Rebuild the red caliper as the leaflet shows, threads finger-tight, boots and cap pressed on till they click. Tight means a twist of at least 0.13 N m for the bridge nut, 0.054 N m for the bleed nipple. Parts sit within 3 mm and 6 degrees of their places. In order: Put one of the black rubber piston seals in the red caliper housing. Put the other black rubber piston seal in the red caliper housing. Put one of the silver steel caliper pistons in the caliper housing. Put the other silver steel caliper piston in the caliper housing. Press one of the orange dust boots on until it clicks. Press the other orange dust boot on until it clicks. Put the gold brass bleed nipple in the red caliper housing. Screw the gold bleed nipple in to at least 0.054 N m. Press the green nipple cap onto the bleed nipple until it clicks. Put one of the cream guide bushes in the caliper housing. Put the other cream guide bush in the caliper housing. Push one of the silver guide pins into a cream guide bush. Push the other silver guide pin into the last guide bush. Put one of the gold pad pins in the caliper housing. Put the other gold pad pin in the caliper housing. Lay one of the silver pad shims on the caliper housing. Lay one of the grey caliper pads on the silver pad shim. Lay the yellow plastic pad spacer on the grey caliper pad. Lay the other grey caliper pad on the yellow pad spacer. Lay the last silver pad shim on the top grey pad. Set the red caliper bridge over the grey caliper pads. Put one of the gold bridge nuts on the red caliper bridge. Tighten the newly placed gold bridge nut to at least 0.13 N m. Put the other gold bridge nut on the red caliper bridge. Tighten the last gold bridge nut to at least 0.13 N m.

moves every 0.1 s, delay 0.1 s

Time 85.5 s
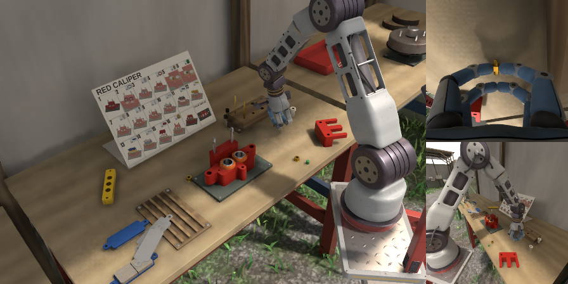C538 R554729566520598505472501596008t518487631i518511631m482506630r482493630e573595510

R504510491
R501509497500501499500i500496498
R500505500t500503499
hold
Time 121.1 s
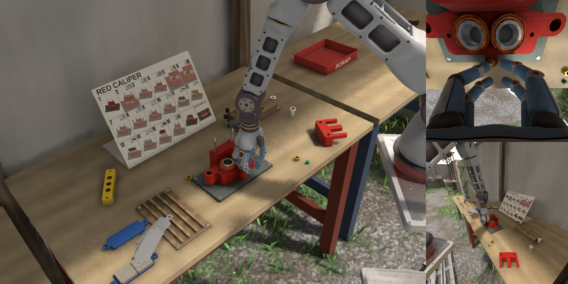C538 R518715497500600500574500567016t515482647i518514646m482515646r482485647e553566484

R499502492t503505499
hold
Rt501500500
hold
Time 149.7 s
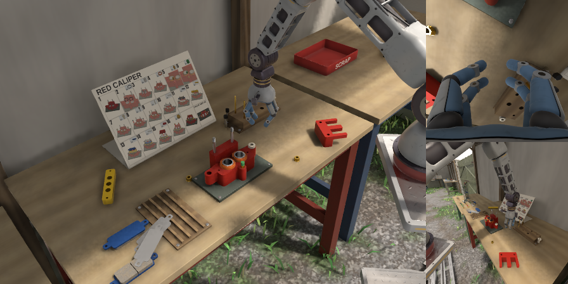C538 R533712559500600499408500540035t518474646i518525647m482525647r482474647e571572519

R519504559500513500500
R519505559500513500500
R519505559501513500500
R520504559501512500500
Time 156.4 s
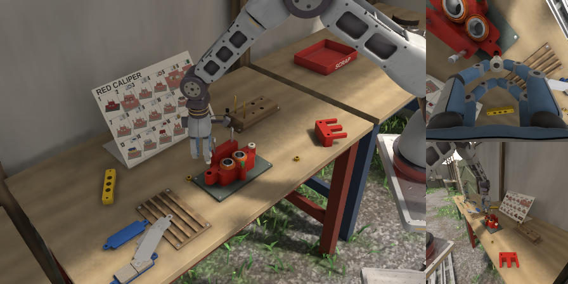C538 R481701493500600500494500400018t518483646i518517646m482506643r482494643e546572476

R500511500
hold
hold
hold
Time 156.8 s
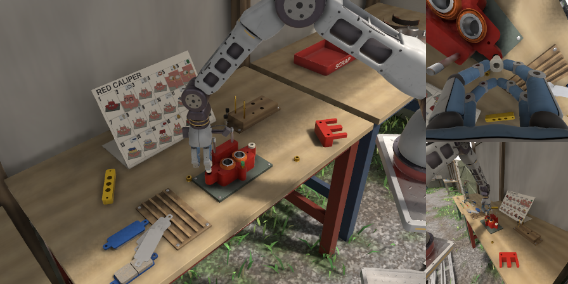C538 R480707493500600500494500400018t518483646i518517646m482506643r482494643e543576477

R500503501
R500505502501500500500
hold
R500502500
R500504500
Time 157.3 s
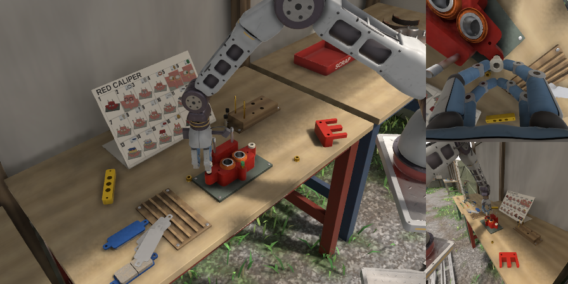C538 R480709494500600501494501400018t518483646i518517646m482506643r482494643e543577477

R500506500
hold
hold
R500501500
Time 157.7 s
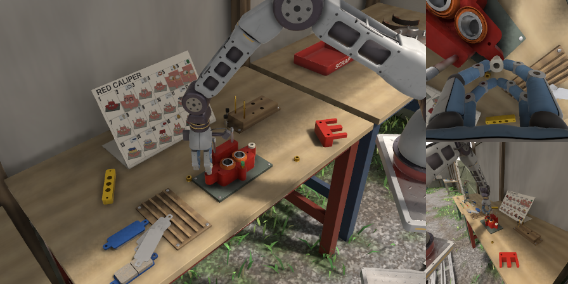C538 R481710494500600501494501400018t518483646i518517646m482506643r482494643e542578477

hold
Rt500508497i500490497m500497499r500503499
Rt500503499i500497499m500499499r500501499
Rt500499500i500501500m500501500r500499500
hold
Rt500499500m500501500r500499500
Rt500499500i500501500m500501500r500499500
Rt500497500i500503500m500503500r500497500
Rt500494500i500506500m500509501r500491501
Rt500496500i500504500m500512502r500489502
Rt500499500i500502500m500511502r500489502
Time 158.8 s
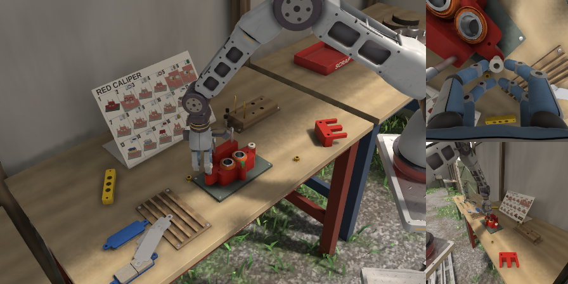C538 R481711494500600501494501400027t518478647i518521647m482510644r482489644e542578477

R500499500m500507502r500493502
R500495500m500504501r500496501
R500491500499500500500m500502501r500498501
R500490501
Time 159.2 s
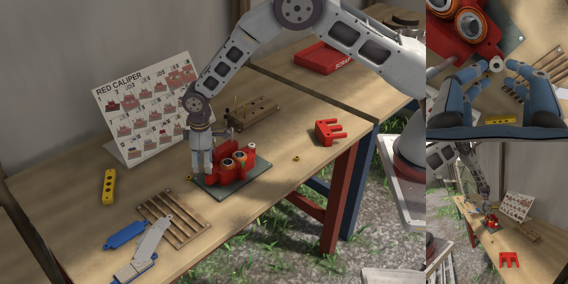C538 R481710494500600501494501400030t518477647i518523647m482521646r482479646e543577477

R500492501
R500495500r500499500
hold
hold
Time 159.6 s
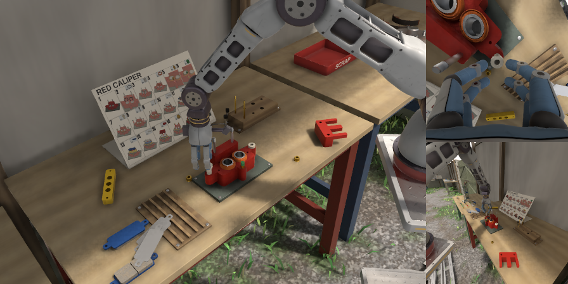C538 R481706494500600500494500400030t518477647i518523647m482522646r482478647e544575477

Rt500504500i500496500m500497500r500504500
Rt500507500i500493500m500493500r500507500
Rt500510500i500490500m500490500r500510500
Rt500502499i500498499m500498499r500502499
Rt500505498i500492497m500493497r500507497
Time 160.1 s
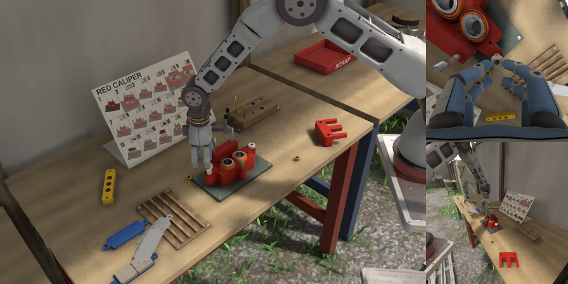C538 R481706494500600500494500400015t518485647i518516647m482515647r482485647e544575477

Rt500502500i500498500m500498500r500502500
Rt500503501i500497501r500503501
Rt500502502i500498502m500499502
Rt500501500i500498500m500499500r500501500
Rt500505498i500492497m500492497r500507497
R500502500t500501500i500499500m500499500r500501500
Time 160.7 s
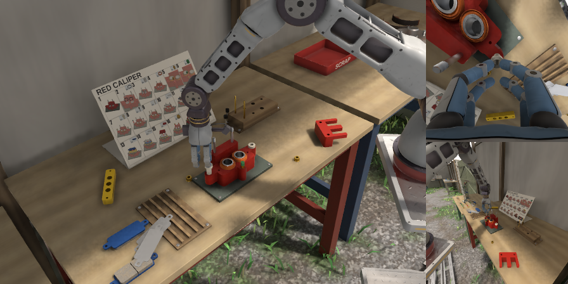C538 R481706494500600500494500400007t518488647i518512647m482512647r482488646e544575477

R500507500t500504499i500495499m500496499r500504499
R500511500t500506498i500493497m500493498r500507498
R500513500t500499500i500503501m500501501r500499501
R501515499i500504502
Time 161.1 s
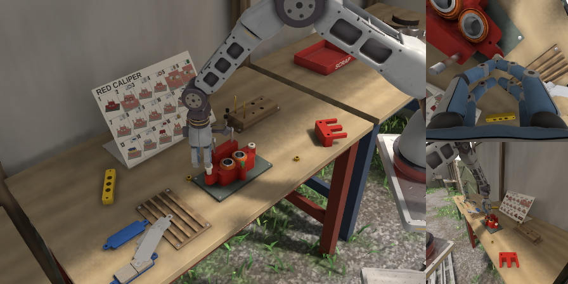C538 R480708494500600500494500400000t518493645i518506645m482507645r482492645e543576477

R501518498t500495503
R501521498i500505503
R502524498t500495503i500505503m500499500r500501500
R503524498t500500501i500500501m500494498r500506498
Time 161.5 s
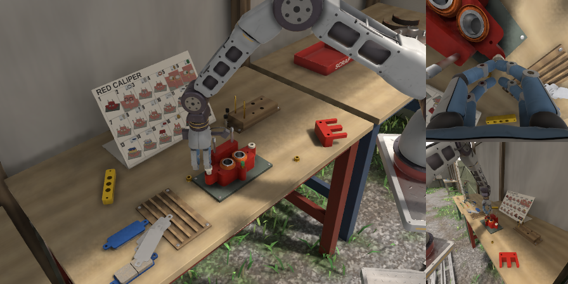C538 R480711494501600501494501400000t518491645i518505644m482510646r482490646e542579478

R502525498t500503499i500495498m500489495r500511495
R502523498t500505499i500493498m500488495r500512495
R502518497t500504499i500493497
hold
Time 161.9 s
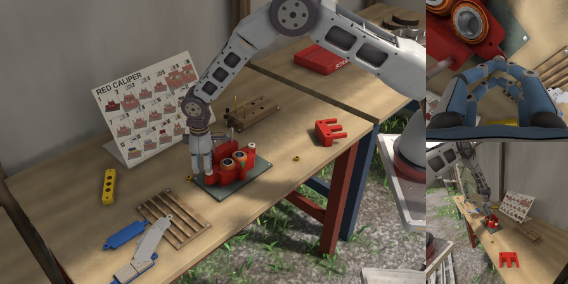C538 R480715495501600501494501400000t519492643i518504643m482506645r482494645e540582478

hold
R502505497t500503500i500495498m500492496r500508496
R502492497t500500502i500501501m500499499r500501499
R502473498t500493503i500511503m500509501r500491501
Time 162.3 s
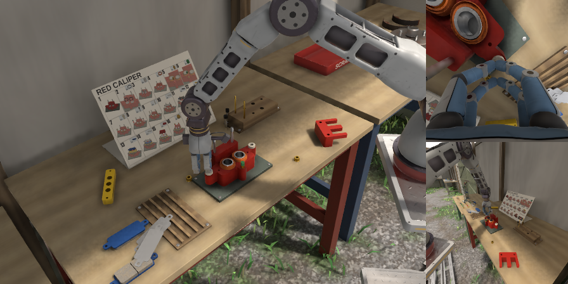C538 R480714494501600501494501400000t518491644i518504643m482506645r482494645e540581478

R501454501t500489502i500517503m500514502r500486502
R501445511m500513501
R503446523r500492501
R506461540
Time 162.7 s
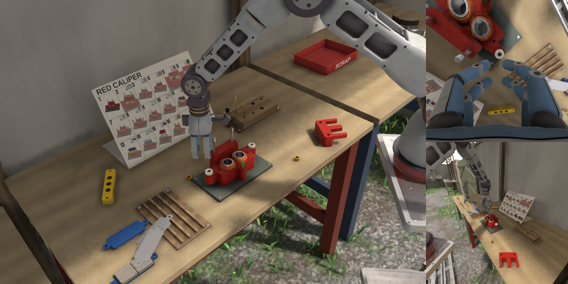C538 R481695497500600501494501400022t518481647i518519647m482518647r482482647e547570477

R508479554i500501500
R508494562
R509500563
R509503564
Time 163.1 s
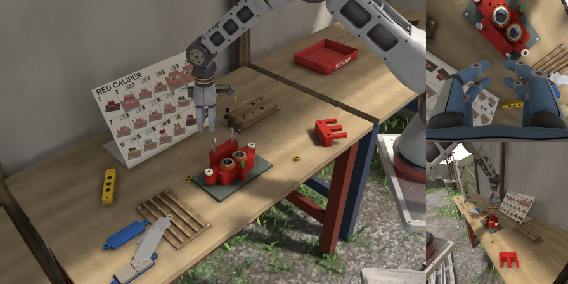C538 R485687520500600500494500400025t518480647i518520647m482520646r482480647e554566487

R509503564
R509503564
R509503564501501500500
R509504563
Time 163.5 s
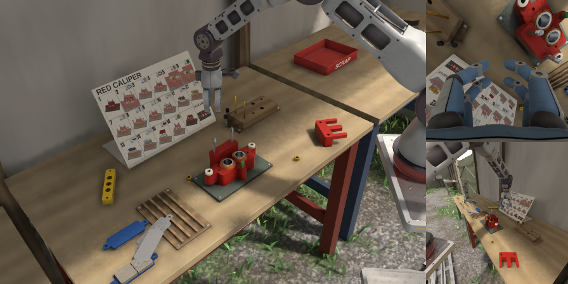C538 R490688547500600500494500400025t518480647i518520647m482520646r482480647e556573502

R508508562
R508521556
R507535546
R504546529
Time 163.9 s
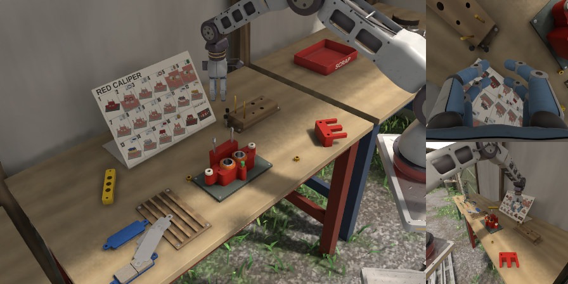C538 R495695572500600500493500400025t518480647i518520647m482520646r482480647e558585516

R501548514
R500540504
R500526501
R500512500
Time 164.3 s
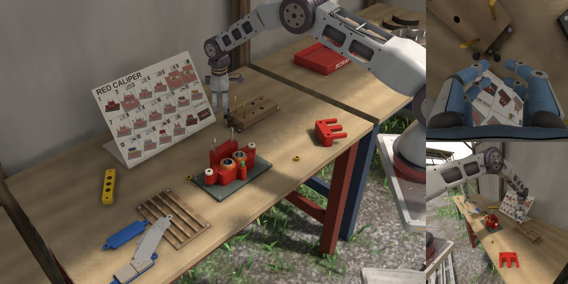C538 R496713578500600500493500400025t518480647i518520647m482520646r482480647e556600523

R500504499
hold
R500500500
R500501500
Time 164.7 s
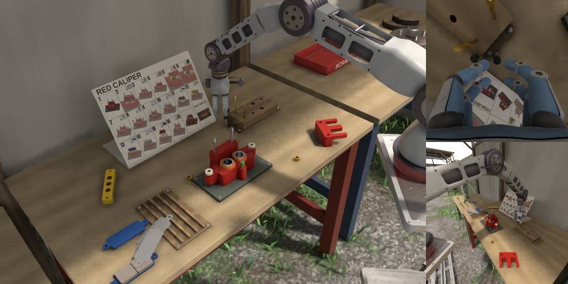C538 R496714578500600500493500400025t518480647i518520647m482520646r482480647e555602523

R500506500
R499511499
R499513499
R500510500
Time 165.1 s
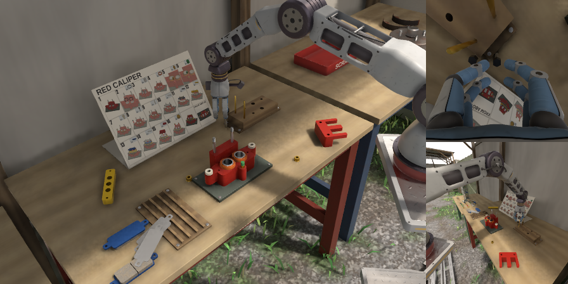C538 R496718578500600500493500400025t518480647i518520647m482520646r482480647e555603524

R500507501
hold
hold
R500499500t500502500i500498500m500499500r500502500
Rt500505500i500495500m500496500r500506500
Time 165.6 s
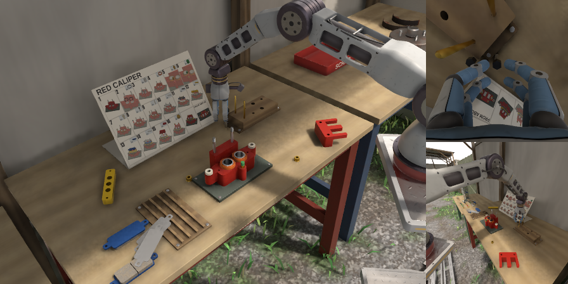C538 R496720578500600500493500400025t518480647i518520647m482520646r482480647e554606524

Rt500505500
Rt500505500i500495500m500496500r500506500
Rt500505500i500495500m500496500r500506500
Rt500505500i500495500m500496500
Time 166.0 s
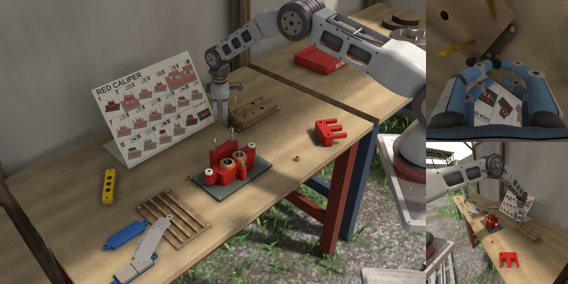C538 R496720578500600500493500400014t518485647i518515647m482516646r482486647e554605524

Rt500501500i500499500m500496501
Rm500496500
Rt500505498i500493498m500497499r500505498
Rt500508497i500489496m500493496r500509496
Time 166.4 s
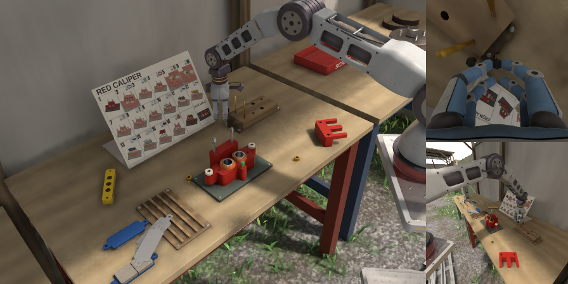C538 R496720578500600500493500400013t518486647i518515647m482512647r482490647e554605524

hold
Rt500508497
Rm500497499
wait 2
R501490498500502500500
R504481493500505500500
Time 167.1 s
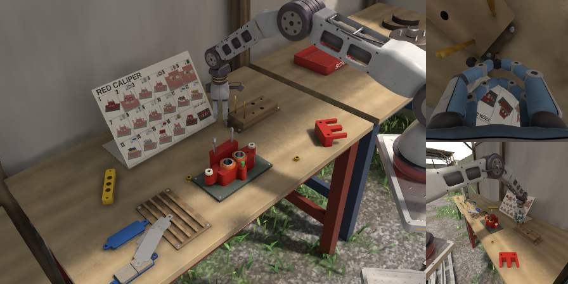C538 R496720578500600500493500400010t518488647i518514647m482509644r482495644e554605524

R512478478500514500500
R520481462499523500500
R526481451499530500500
R529482448499533500500
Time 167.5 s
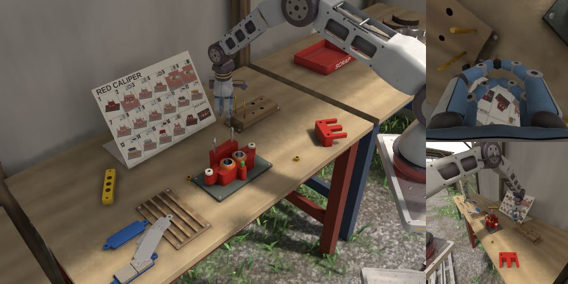C538 R500712569500600500473500404010t518488647i518514647m482509644r482495644e557591519

R530482447500534500500
R529483447499534500500
R527484450499532499500
R525486456499528499500
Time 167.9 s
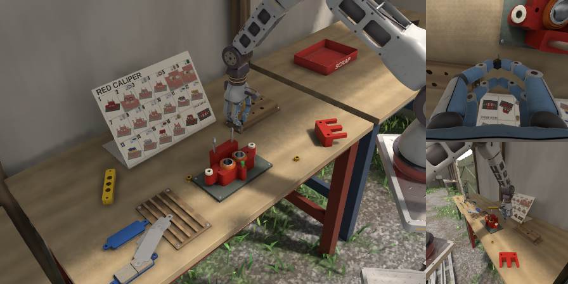C538 R512704546499600501430500428010t518488647i518514647m482509644r482495644e562570507

R518491467499521500500
R512497479499514500500
R505500490499507499500
hold
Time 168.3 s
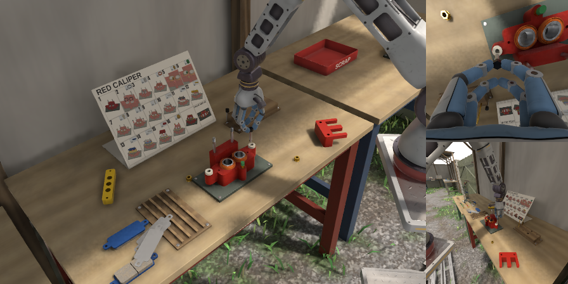C538 R520700531499600500411500454010t518488647i518514647m482509644r482495644e566560499

R500500500
hold
hold
R500503500
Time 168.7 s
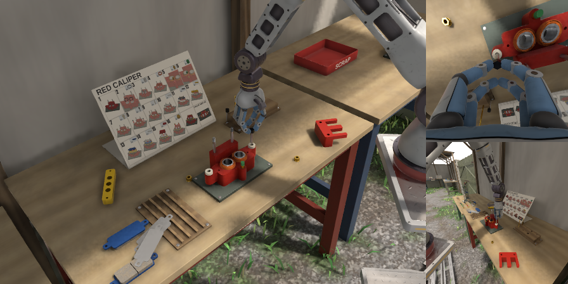C538 R520700530500600500410500456010t518488647i518514647m482509644r482495644e566560499

R500505500
R500506500
R500505500
R500505500
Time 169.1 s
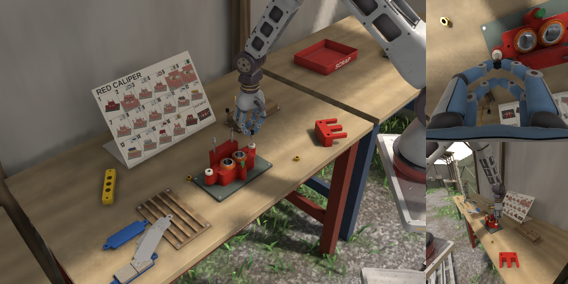C538 R520702530500600500410500456010t518488647i518514647m482509644r482495644e565561499

R500505500
hold
hold
hold
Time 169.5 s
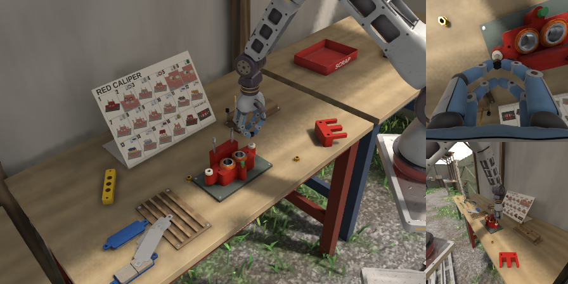C538 R520704530500600500410500456010t518488647i518514647m482509644r482495644e564563500

R500506500
R500513500
R499518500
R499518500
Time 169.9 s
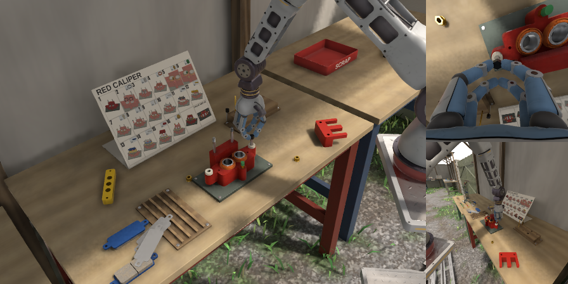C538 R520707530500600500410500456010t518488647i518514647m482509644r482495644e563564501

R500515500
R500511500t500505498i500492497m500498499r500503499
Rt500502499i500497499m500499500r500501500
Rt500499500i500501500m500501500r500499500
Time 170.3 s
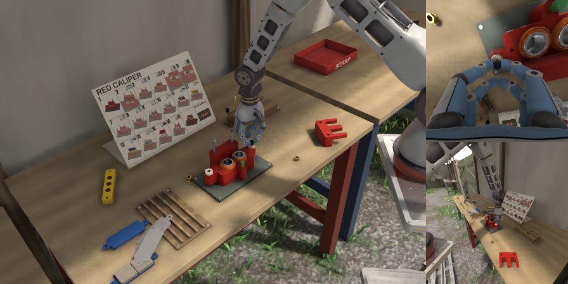C538 R520713530500600500410500456010t518488647i518514647m482509645r482495644e560569502

hold
Rt500499500i500501500m500501500r500499500
Rt500499500i500501500m500501500r500499500
Rt500497500i500503500m500503500r500497500
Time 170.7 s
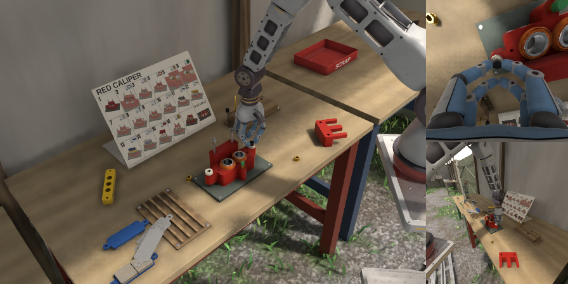C538 R520713530500600500410500456014t518486647i518516647m482510645r482494645e560569502

Rt500495500i500505500m500506501r500491501
Ri500503499m500506501r500490501
Rt500498499i500501499m500505501r500491501
Rm500504501r500494501
hold
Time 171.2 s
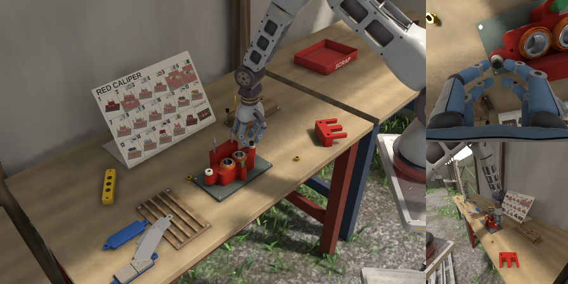C538 R520713530500600500410500456022t518481647i518519647m482516646r482485646e560569502

hold
hold
R500492500
R500481501t500498500i500502500m500503500r500498500
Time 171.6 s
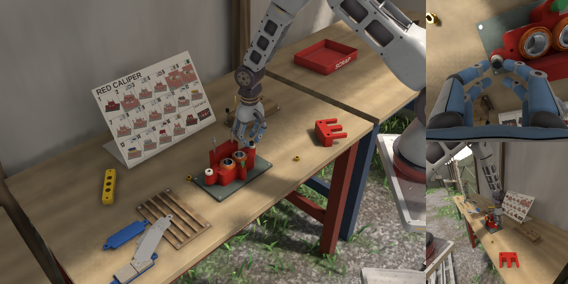C538 R520713530500600500410500456021t518481646i518519646m482518646r482482646e560569502

R498468506500498500500
R495462514500496500500
R489466528500493500500
R483477542500489500500
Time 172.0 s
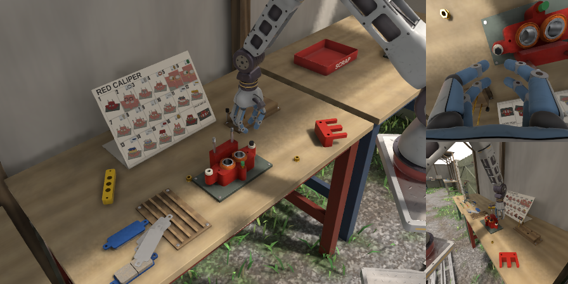C538 R519699534500600500412500452025t518479646i518521646m482521646r482480646e565562500

R480489551500486500500
R479496553500485500500
R479500554500485500500
R479500554501485500500
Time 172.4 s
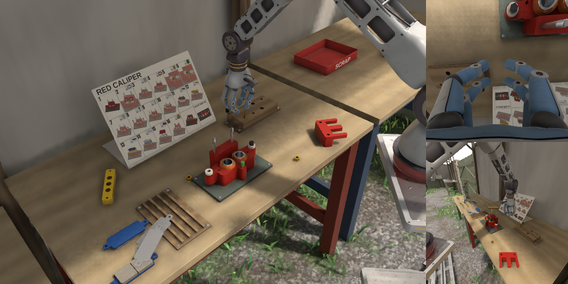C538 R511695556500600499424500435025t518479646i518521646m482521646r482480646e565568509

R479501554501485500500
R479504553501486500500
R481514550501487501500
R482525544501488501500
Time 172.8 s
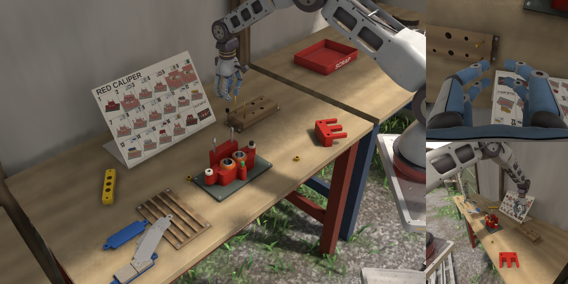C538 R503696579501600500440500420025t518479646i518521646m482521646r482480646e562584520

R488535531500492501500
R493538517500495501500
R496531507
R498522503
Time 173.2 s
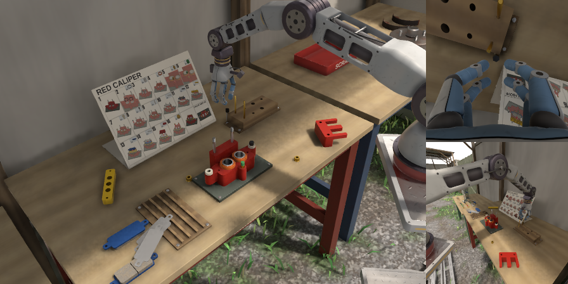C538 R499710591500600499449499414025t518479646i518521646m482521646r482480646e559607529

R500510500501500500500
R500503500
hold
hold
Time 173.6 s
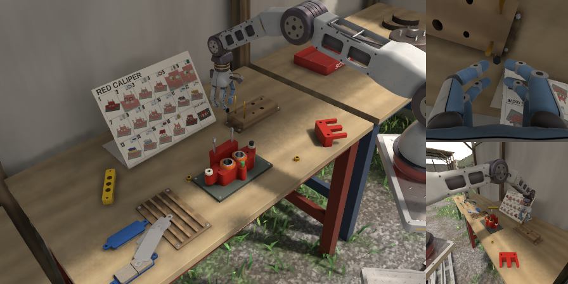C538 R499714591500600500449500414025t518479646i518521646m482521646r482480646e558611530

R500506499500499500500
R500512499500497500500
R500513499
R500510500
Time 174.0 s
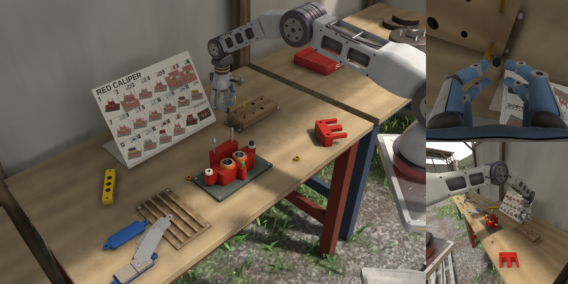C538 R499718591500600500451500413025t518479646i518521646m482521646r482480646e558613530

hold
R500503500
hold
Rt500503500i500497500m500497500r500503500
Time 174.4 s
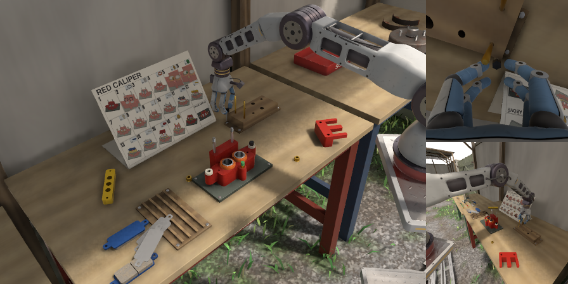C538 R499720591500600500452500413025t518479646i518521646m482521646r482480646e557615530

Rt500504500i500495500m500496500r500504500
Rr500504500
Rt500504500i500495500m500496500r500504500
Rt500504500i500495500m500496500r500504500
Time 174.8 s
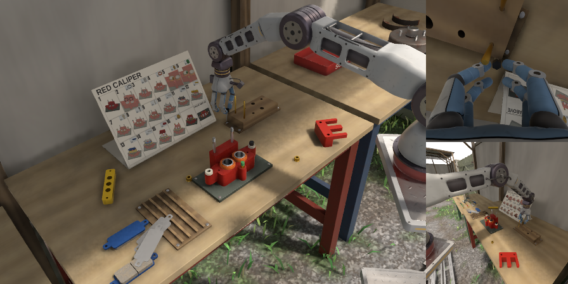C538 R499720591500600500451500413017t518483646i518516646m482517646r482484646e557615530

Rt500504500i500495500m500496500r500504500
Rt500504500i500495500m500496500r500504500
Rt500499500i500501500m500496500r500504500
Rt500502499i500495498m500497499r500503499
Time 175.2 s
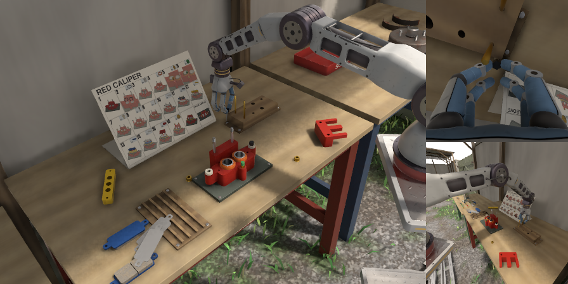C538 R499720591500600500451500413012t518486647i518514647m482513646r482488646e557615530

Rt500506497i500490496m500494497r500506497
hold
Rt500507498m500495498r500505498
hold
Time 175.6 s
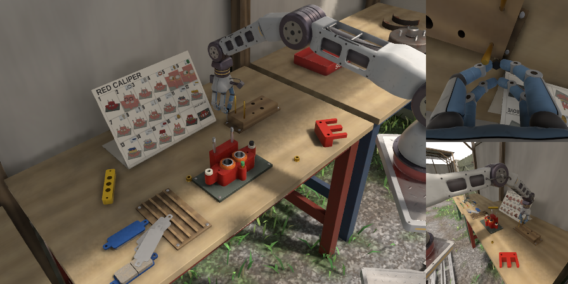C538 R499720591500600500451500413010t518486646i518513647m482508644r482493644e557615530

hold
R500489500
R500476500
R500460500
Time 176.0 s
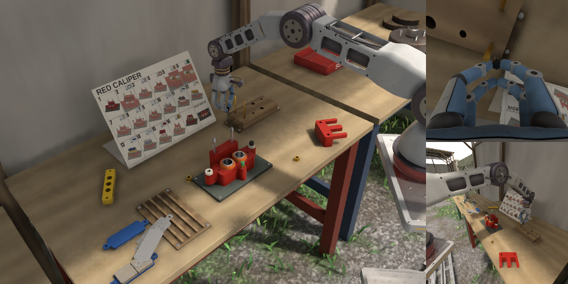C538 R499717591500600500451500413010t518486647i518513647m482507644r482494644e558614530

R500450498
R499443489
R496445477
R494457461500501500500
